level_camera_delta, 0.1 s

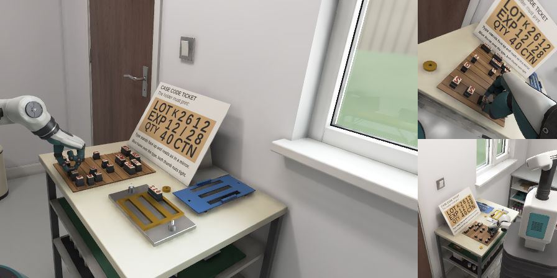R -388 422 815, 0 100 0, 75 0 66, 4, tips 15 34 124, 16 61 125, 7 44 69, -9 40 61, -20 39 55. Base. Camera 458, 4 33 94, 99 -11 0

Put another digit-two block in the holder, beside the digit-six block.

R500496500500500500496t501512496i502489496m500500497r499500497l500500498 B500500500
